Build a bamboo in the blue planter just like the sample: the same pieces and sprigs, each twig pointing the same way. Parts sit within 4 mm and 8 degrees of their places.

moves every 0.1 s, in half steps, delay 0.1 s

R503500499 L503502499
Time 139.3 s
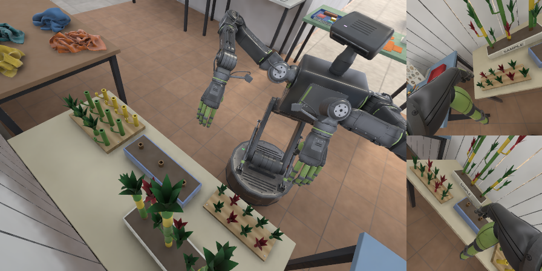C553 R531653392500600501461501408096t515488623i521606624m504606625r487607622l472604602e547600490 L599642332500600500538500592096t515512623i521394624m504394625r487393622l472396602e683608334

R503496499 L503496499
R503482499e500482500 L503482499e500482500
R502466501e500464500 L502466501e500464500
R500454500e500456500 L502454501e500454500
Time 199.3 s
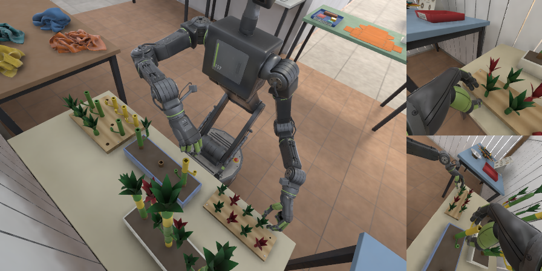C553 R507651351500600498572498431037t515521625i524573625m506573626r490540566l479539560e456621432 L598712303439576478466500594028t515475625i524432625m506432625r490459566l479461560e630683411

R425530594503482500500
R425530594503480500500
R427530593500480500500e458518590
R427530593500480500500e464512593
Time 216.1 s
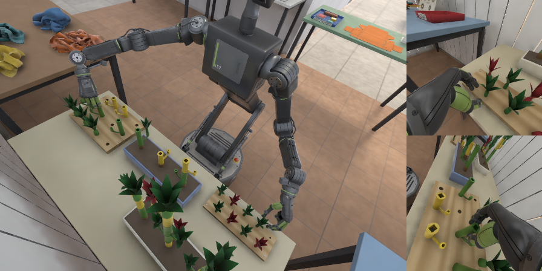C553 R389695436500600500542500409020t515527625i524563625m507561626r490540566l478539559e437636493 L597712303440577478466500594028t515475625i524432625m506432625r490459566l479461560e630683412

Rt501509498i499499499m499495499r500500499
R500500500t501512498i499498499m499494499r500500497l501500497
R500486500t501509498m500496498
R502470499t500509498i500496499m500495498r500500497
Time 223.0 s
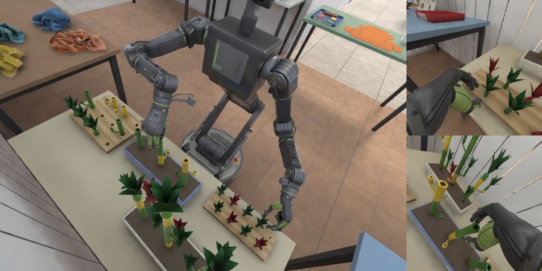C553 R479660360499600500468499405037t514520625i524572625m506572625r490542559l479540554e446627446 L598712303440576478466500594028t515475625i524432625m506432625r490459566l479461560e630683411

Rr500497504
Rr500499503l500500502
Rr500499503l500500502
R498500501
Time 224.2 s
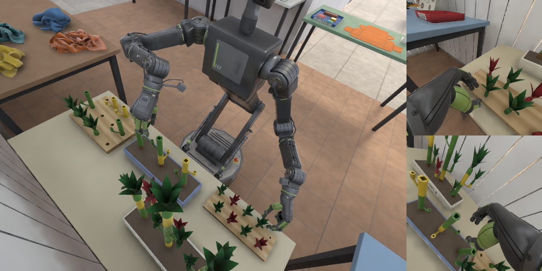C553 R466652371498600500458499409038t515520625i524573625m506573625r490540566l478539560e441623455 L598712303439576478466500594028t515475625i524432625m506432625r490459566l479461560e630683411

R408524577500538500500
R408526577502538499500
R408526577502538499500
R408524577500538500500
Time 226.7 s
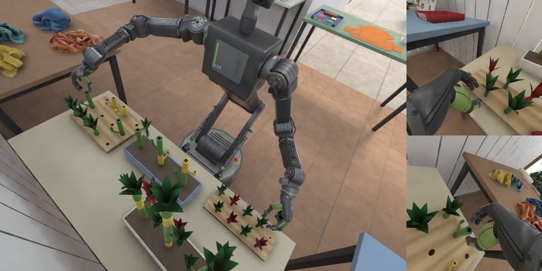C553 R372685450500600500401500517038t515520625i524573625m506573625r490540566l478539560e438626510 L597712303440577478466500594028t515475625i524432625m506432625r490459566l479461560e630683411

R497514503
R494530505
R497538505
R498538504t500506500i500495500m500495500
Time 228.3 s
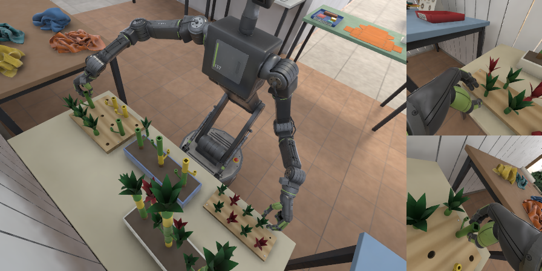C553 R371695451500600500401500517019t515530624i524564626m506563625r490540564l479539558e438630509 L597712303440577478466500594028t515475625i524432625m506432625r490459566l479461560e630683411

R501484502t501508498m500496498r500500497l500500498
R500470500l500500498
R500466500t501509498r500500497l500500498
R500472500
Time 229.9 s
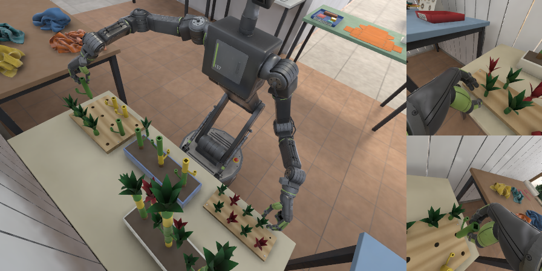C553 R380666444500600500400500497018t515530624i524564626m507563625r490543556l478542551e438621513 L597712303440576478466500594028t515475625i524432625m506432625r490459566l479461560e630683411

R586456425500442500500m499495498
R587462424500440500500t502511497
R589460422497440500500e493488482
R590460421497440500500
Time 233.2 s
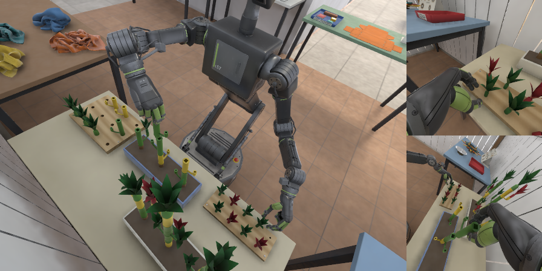C553 R478624358503600501560499420017t515530625i524563626m507562625r490543556l478542551e448609441 L598712303440577478466500594028t515475625i524432625m506432625r490459566l479461560e630683411

R507514518499508498500 L479516491
R504514515499506498500 L473516489
R502514509 L471516490t500494500i500505500m500505500
R501514504 L474512491
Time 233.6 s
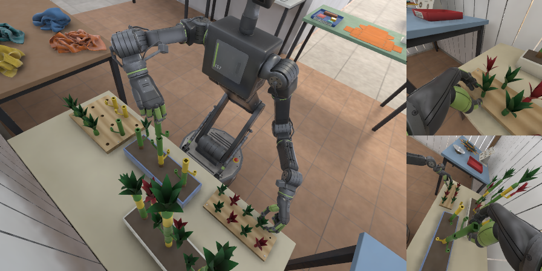C553 R479626360504600500557498418017t515530625i524563626m507562625r490543556l478542551e446611444 L594714301439577478466500594028t515475625i524432625m506432625r490459566l479461560e627684410

R500514503 L481508493t500494500i500505500m500505500
R501514502 L490504498t500494500i500505500m500505500
R501512502 Lt500495500i500505500m500505500
Lt499495500i500505500m500505500
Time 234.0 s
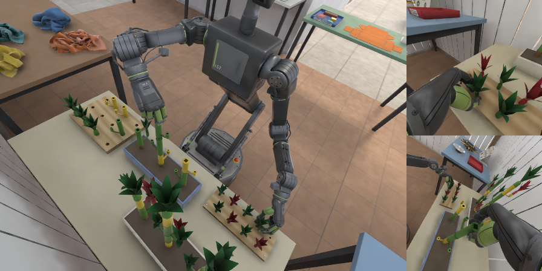C553 R479628360504600500557498418017t515530625i524563626m507562625r490543556l478542551e445613444 L589716299439577478466500594017t515469625i524437625m506437625r490459566l479461560e623685408

R498502501 Lt499494500i500505500m500505500
R498502501 Lt500496500i500505500m500505500
Lt500497499i500501500m500501500
Lt501493497i499503498m500502498r500500499l500499499
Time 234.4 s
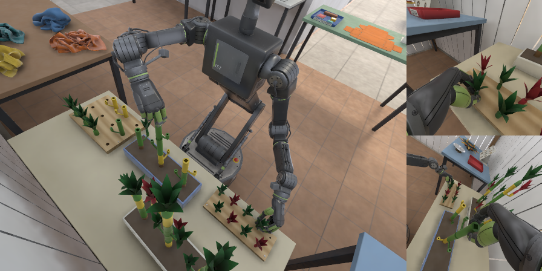C553 R479629360504600500557498418017t515530625i524563626m507562625r490543556l478542551e445613445 L589716300439576478466500594007t515464626i524442626m506443626r490459566l479461560e623685408

Lt501488496i499504498m500503498r500500497l500500498
Lt501486495i498506497m500506497l501500497
L498498501r500500497l501500497
Rm500498499 L500486500t501488496r500500497
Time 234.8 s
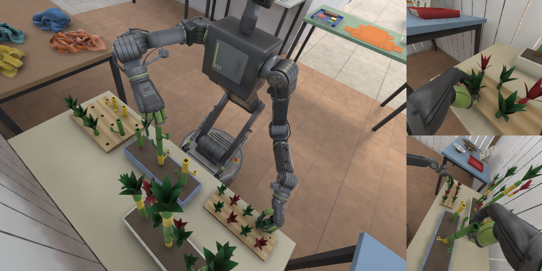C553 R479630360504600500557498418017t515530625i524563626m507562625r490543556l478542551e445613445 L589716300440577478466500594005t515463625i524442625m507443625r490459564l479461558e623685408

L500474500i499506498r500500497l501500497
L500470500r500500497l500500498
L500474503
L500486503r500500497l500500498
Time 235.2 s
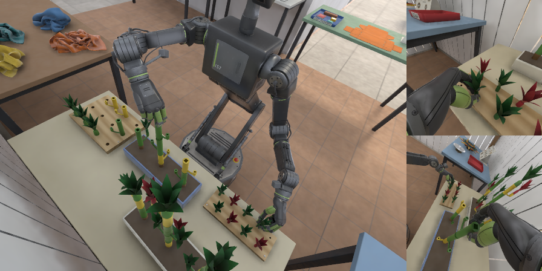C553 R479629360504600500557498418018t515530625i524563626m506562625r490543556l478542551e445613445 L589712299440576478466500594005t515462624i524442625m507443625r490460561l479461555e624685408

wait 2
Lr499499498l500499499
hold
L500502500
Lm499506497r500499499l500499499
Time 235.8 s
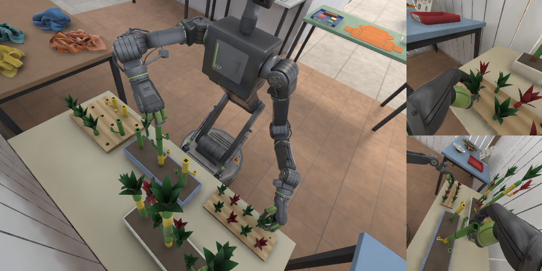C553 R479629360504600500557498418018t515530625i524563626m506562625r490543556l478542551e445613445 L589710300439576478466500594005t515462624i524442625m507443625r490459557l479460552e624685408

hold
hold
R500508503 Lr500498499l500499499
R500514503 L501498502
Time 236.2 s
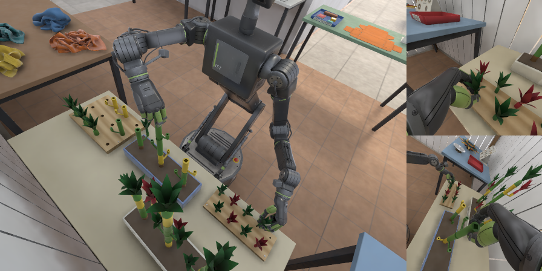C553 R479630360504600500557498418018t515530625i524563626m506562625r490543556l478542551e445613445 L589710299439576478466500594005t515462624i524442625m506443625r490458556l478459551e624685407

R500516503 L508484504
R500512503t501508498i499494498m500499500 L515464508
Rt500503499i500498499 L515436518500502500500
R501502502t500499500i500501500m500501500 L510414528502508499500
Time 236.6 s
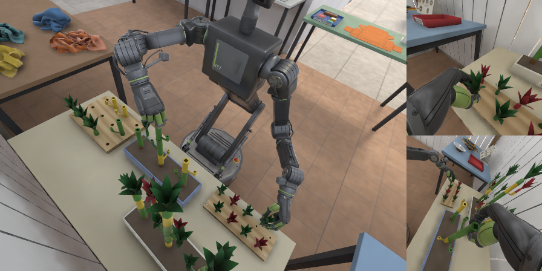C553 R479632361504600500557498418018t514530625i524564626m506563625r490543556l478542551e445615445 L592704301439576478466500594005t515462624i524442625m506443625r490457555l478458550e626684408

Rt500497500i500503500m500503500 L486406533500518497500
R500498500t500495500i500505500m500505500 L456410537500524497500
R498484501t501490500i500510500m500511500r500498503l500499501 L430422541500528497500
R500468503t501493500i500507500m500508500r500496505l501498505 L414434541499530498500
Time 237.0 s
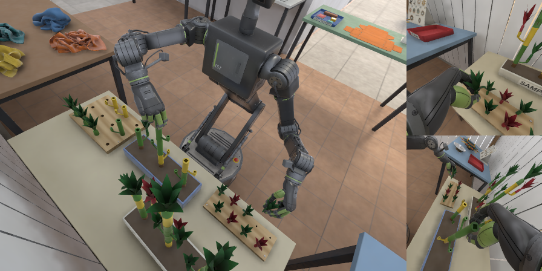C553 R479632360504600500557498418024t514527625i524567626m506565625r490543556l478542551e445615445 L588686307439577484476501597005t515462624i524442625m506443625r490457555l478458550e633681405

R506454510r500499505l500499504 L409440540497530497500
R514450522i499500500r500499503l500499503 L409442540499530496500
R513460547i500499500r500500502l500500502 L409442540499528498500
R504480567r500500502 L409442540499528498500
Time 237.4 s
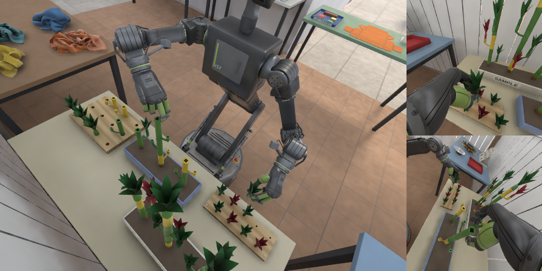C553 R481622364504600500557498418038t515520625i523573626m506573625r490541561l478540555e445610445 L566670317439579499501503600005t515462624i524442625m506443625r490457555l478458550e633678395

R476520570r500500502l500500502e466516562 L406442540499530498500
R447560561r500500502e465536579 L407442539499530498500
R433580557r500500502l500500502e470550583 L407442539499528498500
R433580557500498500500r500500502 L409442538496528498500
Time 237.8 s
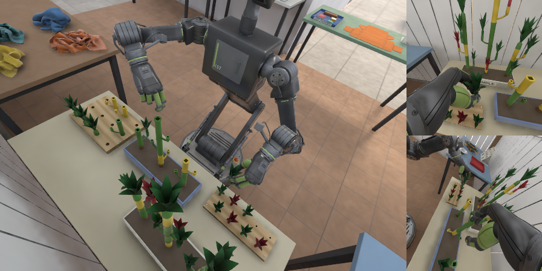C553 R474629378504600500557498418038t515520625i524573626m506573625r490540564l478540558e439614458 L545657326441580511524504597005t515462624i524442625m506443625r490457555l478458550e626674378

R434580558501488502500r500500502l501500501 L409444538497528500500
R436578557501474502500 L409442538499528498500
R436578554500462503500l501499501 L409442538499528498500
R434580555500454503500 L406442537497528500500
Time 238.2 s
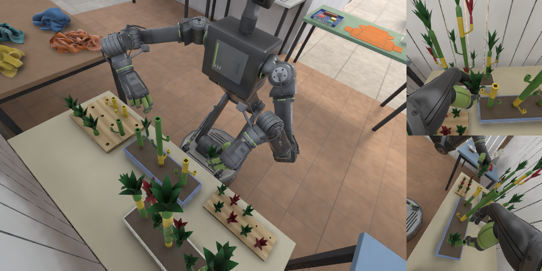C553 R461644389503600500564498424038t515520625i524573626m506573625r490540566l479540559e435624474 L527646334445581520541505591005t515462624i524442625m506443625r490457555l478458550e611667362

R434578555500450503500 L409442538497528500500
R436578557500448503500 L413444537497526500500
R437578556498448501500 L425454532498518501500
R437580556500448503500 L439466527498510501500
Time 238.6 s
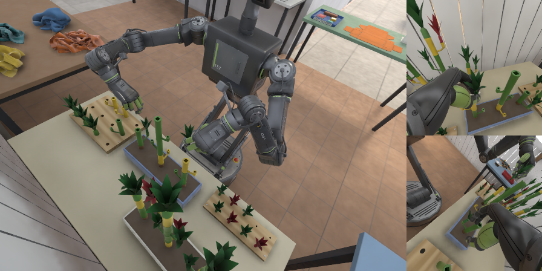C553 R444663403502600501590499456038t515520625i524573626m506573625r490540566l479539560e436631479 L505631343452583530561506579005t515462624i524442625m506443625r490457555l478458550e591657352

R436578551498450504500 L463490518498504501500
R437574540498452504500e505504478 L484510509
R442560512500462503500 L497514503
R449544486500474503500
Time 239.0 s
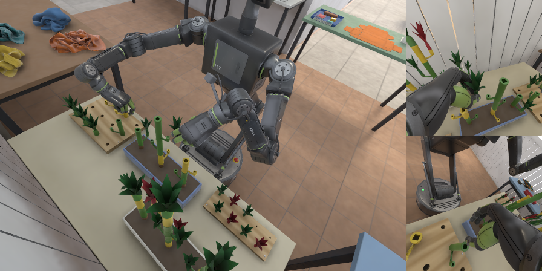C553 R432678412501600500599499488038t515520625i524573626m506573625r490540566l479539560e437634477 L497630347453583531564507577005t515462624i524442625m506443625r490457555l478458550e582654351

R465528477500486503500
R480516480
R493506488
hold
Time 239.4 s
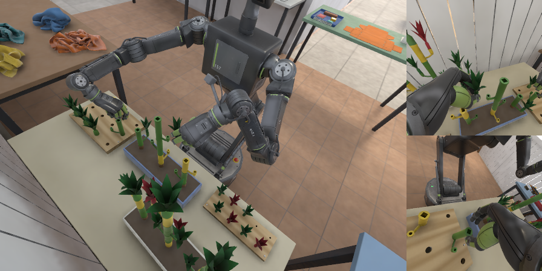C553 R423685408501600500600499500038t515520625i524573626m506573625r490540566l479539560e439633465 L497630347453583531564507577005t515462624i524442625m506443625r490457555l478458550e582654351

hold
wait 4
R503500500
L504500502
hold
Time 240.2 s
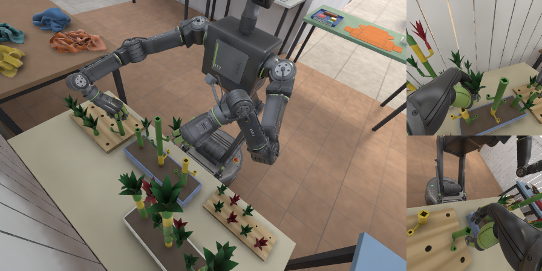C553 R423685408500600500600500500038t515520625i524573626m506573625r490540566l479539560e440633464 L497630347453583531564507577005t515462624i524442625m506443625r490457555l478458550e582654351

hold
hold
R502514499 L489502509501500502500
R502530499 L477504519503500503500
R502538499 L470506523503502503500
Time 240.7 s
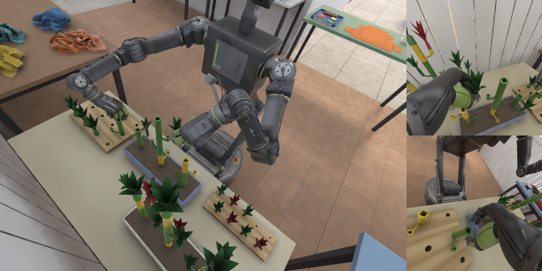C553 R423685408500600500600500500038t515520625i524573626m506573625r490540566l479539560e440633463 L497630347453582531563507577005t515462624i524442625m506443625r490457555l478458550e582655352

R500536500t500506500i500494500m500495500 L468508524504502505500
R503530500 L476508521
R503524500i500494500m500495500 L486508514
R501512502t500505500i500494500m500495500
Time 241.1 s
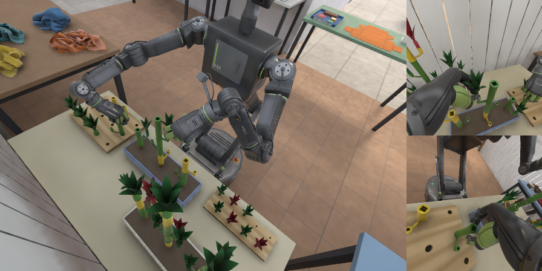C553 R423693407500600500600500500030t515524625i524568626m506570625r490540566l479539560e442636461 L490632352451580534564507577005t515462624i524442625m506443625r490457555l478458550e577656354

R501504502t500505500i500494500m500495500 L500502503
Rt500505500i500494500m500495500 L501500502
Rt500500499i500498500m500495500
Rm500495500
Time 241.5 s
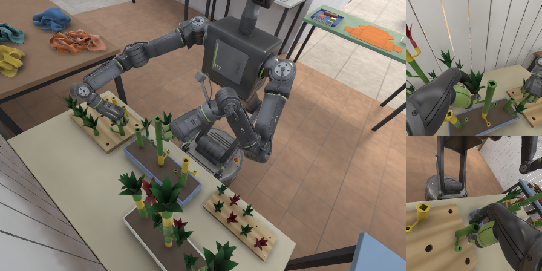C553 R423695407500600500600500500020t515528625i524563626m506564625r490540566l479539560e442637461 L489632353451580534564507577005t515462624i524442625m506443625r490457555l478458550e576656354

Rm500494499
Rt500507499i499496499m500499499
Rt501512498i499494498m500499498r500500497l500500498
Rt500509499i499496499m500501499
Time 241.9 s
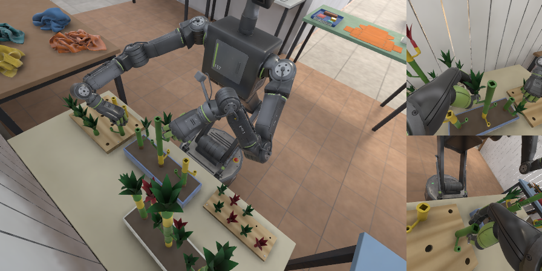C553 R423695407500600500600500500020t515526624i524562626m507560626r490540566l479539560e442637461 L489632353451580534564507577005t515462624i524442625m506443625r490457555l478458550e576656354

R501498502t501508499i499495499m500498499r500500497l501500497
R501484502t501508498i499494498m500497499r500500497l501500497
R501468502t501509498i499493498m499496499r500500497
R501464502r500500497l500500498
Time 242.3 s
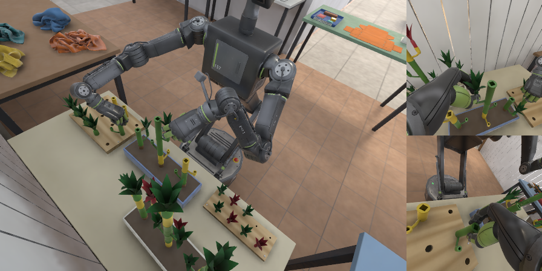C553 R423695407500600500600500500018t515529625i524562626m507562625r490540563l479539557e442636461 L489632353451580534564507577005t515462624i524442625m506443625r490457555l478458550e576656354

R502470499r500500497l500500498
R502484499t501510497l500501498
Rr500501497l500501498
R501500502l500501498
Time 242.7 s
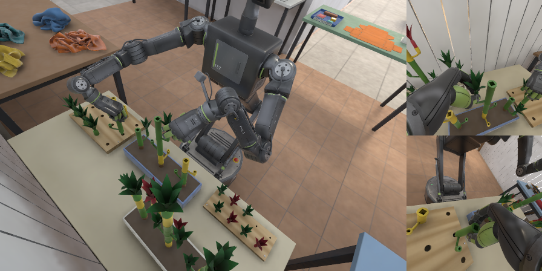C553 R423687407500600500600500500018t515529624i524561626m506562625r490540559l479539554e440634463 L489632353451580534564507577005t515462624i524442625m506443625r490457555l478458550e576656354

Ri499493498
Rt501510498m500496498r499501499l500501499
Rl500501499
Rt501511497r499501499l500501499
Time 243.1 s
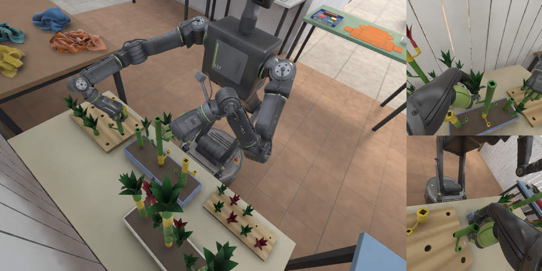C553 R423687407500600500600500500018t515529624i524561626m506561625r490541557l478541552e440634463 L489632353451580534564507577005t515462624i524442625m506443625r490457555l478458550e576656354

Ri498493498r500501499l500501499 L501508502
Rt502512497r500502499 L501514502498500501500
L501518502
L501518502
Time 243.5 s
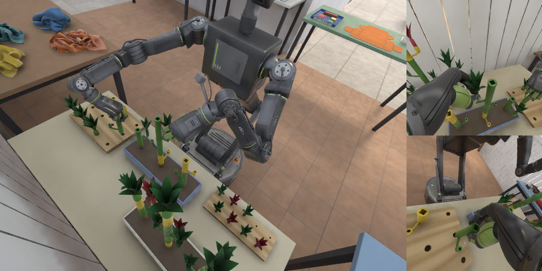C553 R423687407500600500600500500017t515529624i524562626m506561625r490543556l478542551e440634463 L489634353450580533564508577005t515462624i524442625m506443625r490457555l478458550e577657355

Ri499492497 L503518500
R504498505 L503516500t501491497i499504499m500505498
R513488512 Lt500497499i500501499m500502499
R523472525 L501502502t500501500i500499500m500499500
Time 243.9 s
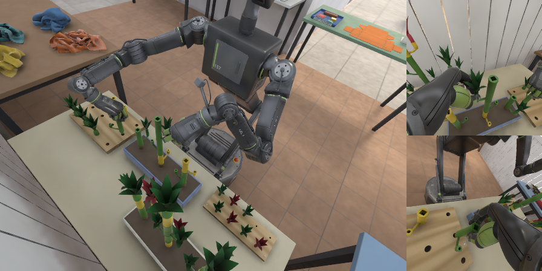C553 R423687407500600500600500500017t515529624i524561626m506561625r490543556l478542551e440634463 L489637353450580533564508577005t515463624i524442625m506443625r490457555l478458550e579660356

R542450538500504500500e481492576 Lt500503500i500497500m500497500
R561432545500514500500e479486593 L504500502t500505500i500495500m500495500
R578424536500530497500 L518496493t500512500i500489500m500488500r500502504l500501503
R588422520500546497500 L531490481t500510500i500492500m500491500
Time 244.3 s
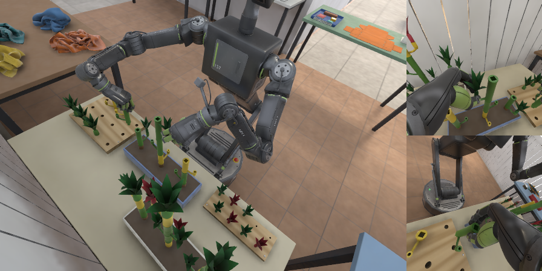C553 R434675416499600500600501492017t515529624i524561626m506561625r490543556l478542551e437633479 L489637353450580533564508576013t515467625i524438625m506439625r490457556l478458550e579660356

R595424495500556497500 L546488471t500506500m500495500r500502507l501502506
R599430474500562497500 L558488464l501501503
R599438459499562496500 L575488452500496500500r500500502l501502503
R597444447497562497500e495482491 L590492445500492500500r500500502l501501503e564502493
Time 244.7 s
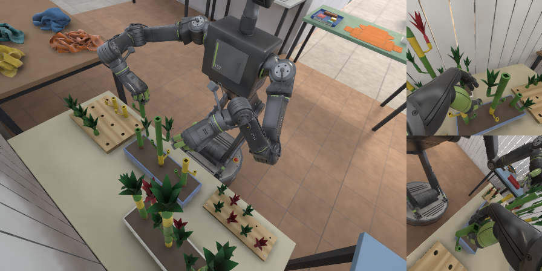C553 R454660413499600500588501452017t515529624i524561626m506561625r490543556l478542551e436630493 L500635345450580533563508577028t515475625i524431625m506432625r490459563l478460556e586659354

R596444440499562498500e493478470 L601512446502484499500r500500502e577514508
R596446440499562498500 L600534455503478500500
R598446439497562497500 L596552461503476500500r500500502l500500501
R596448440497562497500 L591566468502476499500
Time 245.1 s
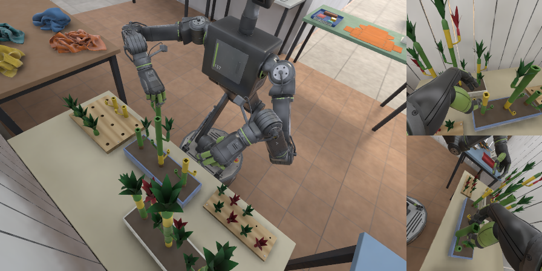C553 R475648400499600500556500417017t515529624i524561626m506561625r490543556l478542551e434626486 L522639333445579527552507585028t515475625i524431625m506432625r490459565l479461559e604662356

R596448440499562498500 L589570472502474499500r500501501
R596448443499562498500 L589570472503474500500
R596448443499562498500 L588570471501474502500e560536580
R593450440500562500500 L588572471501474502500e548534585
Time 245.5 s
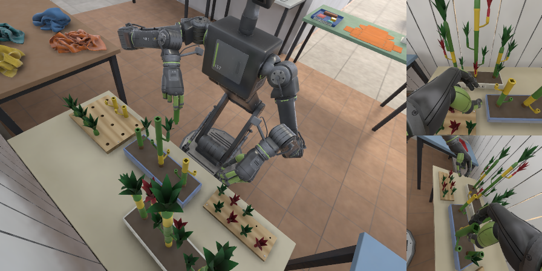C553 R496636387499600499513499401017t515529624i524561626m506561625r490543556l478542551e437617462 L542654326441579517534505594028t515475625i524431625m506432625r490460566l479462559e623670370

R587452432500562500500 L586572469503474500500e538528583
R579452423499562498500e597398389 L588572468503474500500e530522579
R556460408500562500500e602386419 L588572468500474500500
R527470396500562500500e603402439 L588570471500474500500
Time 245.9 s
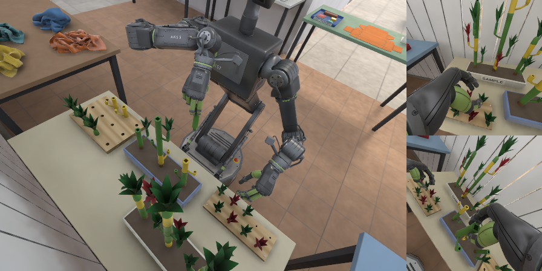C553 R512626373499600499472499404017t515529624i524561626m506561625r490543556l478542551e455599434 L559668319438578508517504598028t515475625i524431625m506432625r490460566l479462559e632676388

R495484392500556500500e594420460 L588570471503474500500
R466496395497548500500e579442473 L586570469503474500500
R449504412497532500500e550484479 L584572469501474502500
R448508432497516500500e526510481 L584572469501472502500
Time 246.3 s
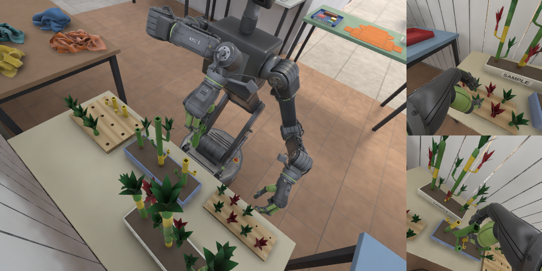C553 R511622347497600500432498426017t515529624i524561626m506561625r490543556l478542551e476581423 L581686311437578495495502600028t515475625i524431625m506432625r490460566l479462559e635679402

R460508455 L581570466501472502500
R474508472 L575572455500474500500
R486506486 L548572439500476500500
L515564425500478500500
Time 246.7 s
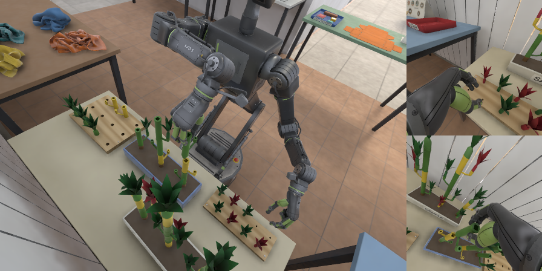C553 R504623338497600499429498429017t515529624i524561626m506561625r490543556l478542551e480583420 L599702301438577484475500597028t515475625i524431625m506432625r490460566l479462559e633681407

L487546425500484500500
L470528436500492500500
L470514455
L478506474499498498500
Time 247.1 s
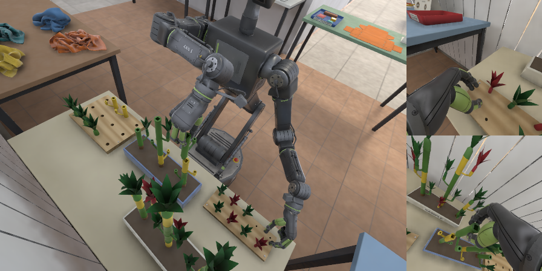C553 R504623337497600499430497429017t515529624i524561625m506561625r490543556l478542551e480584420 L595712286439577479466499594028t515475625i524431625m506432625r490460566l479462559e625682396

L487502488
hold
hold
hold
hold
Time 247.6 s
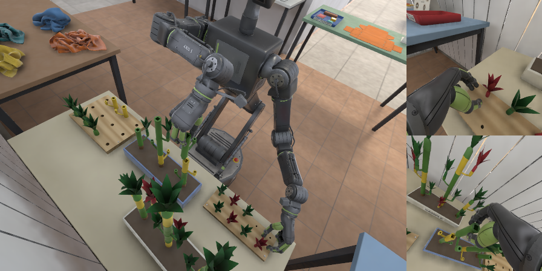C553 R504623338497600499430497429017t515529624i524561625m506561625r490543556l478542551e480584420 L593712284440577478466500594028t515475625i524431625m506432625r490460566l479462559e622682393

hold
R498500504
L497498503
R498500504
Rt501512497i498491497m501497499
hold
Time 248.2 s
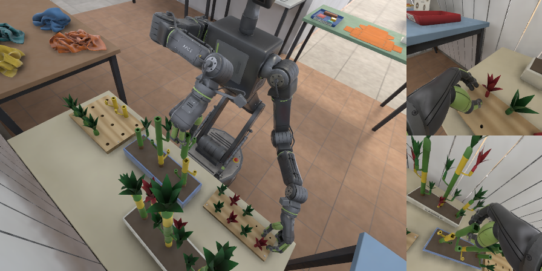C553 R504623338497600499430497429017t515529624i524561625m506561625r490543556l478542551e480584420 L593712284440577478466500594028t515475625i524431625m506432625r490460566l479462559e622682393

hold
R504510502502500496500 L487508498
R510516499503500495500 L476514494
R507518499 L469518492
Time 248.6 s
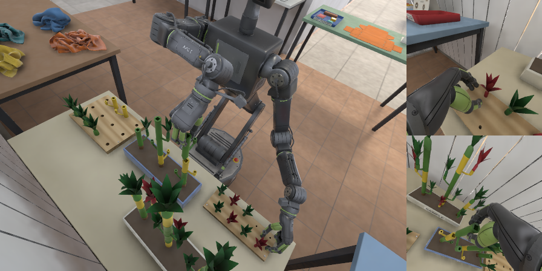C553 R505625338499600500430499429017t515529624i524561625m507562625r490543556l478542551e480584420 L591713283440577478466500594028t515475625i524431625m506432625r490460566l479462559e621682392

R503514500 L467516489t500494500i500504500m500505500
R500512503 L472512492
R500512503 L479506494t500494500i500504500
R500512503 L489504499t500495500i500504500m500505500
